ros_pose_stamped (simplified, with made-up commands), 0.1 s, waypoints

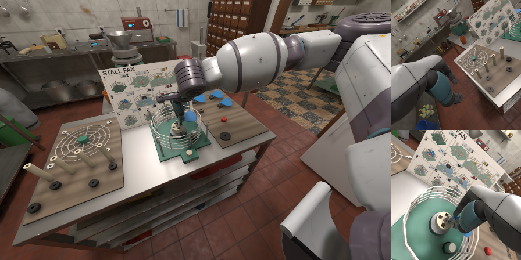R 660 -242 113, 0 -5 -100, 99 -16 1, 1, tips 22 43 153, 25 74 155, 9 56 79. L 620 439 283, 1 -1 -100, -93 38 -1, 18, tips 21 -31 153, 23 -84 155, 9 -54 93. Base. Head -33 45. Camera 226 -44 495, 60 -39 -70, -54 -84 0
right_pose: {position: {x: 0.6604, y: -0.2416, z: 0.1127}, orientation: {x: 0.762, y: 0.647, z: -0.016, w: 0.018}}
right_gripper: {position: 0.0013}
right_thumb: {thumb_x: 0.0218, thumb_y: 0.0434, thumb_z: 0.1525}
right_index: {index_x: 0.0245, index_y: 0.0744, index_z: 0.1549}
right_middle: {middle_x: 0.0088, middle_y: 0.0559, middle_z: 0.0787}
left_pose: {position: {x: 0.6198, y: 0.4387, z: 0.2835}, orientation: {x: -0.558, y: 0.830, z: -0.006, w: 0.001}}
left_gripper: {position: 0.0176}
left_thumb: {thumb_x: 0.0215, thumb_y: -0.0313, thumb_z: 0.1530}
left_index: {index_x: 0.0231, index_y: -0.0844, index_z: 0.1551}
left_middle: {middle_x: 0.0086, middle_y: -0.0542, middle_z: 0.0930}
base: {forward: 0.0000, left: 0.0000, turn_left: 0.000}
head: {pan: -0.576, tilt: 0.780}

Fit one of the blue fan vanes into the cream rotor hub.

right_pose: {position: {x: 0.6596, y: -0.2425, z: 0.1068}, orientation: {x: 0.769, y: 0.639, z: -0.021, w: 0.015}}
right_gripper: {position: 0.0000}
right_thumb: {thumb_x: 0.0240, thumb_y: 0.0546, thumb_z: 0.1490}
right_index: {index_x: 0.0259, index_y: 0.0617, index_z: 0.1506}
right_middle: {middle_x: 0.0088, middle_y: 0.0551, middle_z: 0.0786}
left_pose: {position: {x: 0.6196, y: 0.4390, z: 0.2831}, orientation: {x: -0.561, y: 0.828, z: -0.005, w: 0.002}}
left_gripper: {position: 0.0179}
left_thumb: {thumb_x: 0.0216, thumb_y: -0.0309, thumb_z: 0.1531}
left_index: {index_x: 0.0230, index_y: -0.0847, index_z: 0.1552}
left_middle: {middle_x: 0.0086, middle_y: -0.0542, middle_z: 0.0931}
base: {forward: 0.0000, left: -0.0001, turn_left: 0.000}
head: {pan: -0.572, tilt: 0.781}
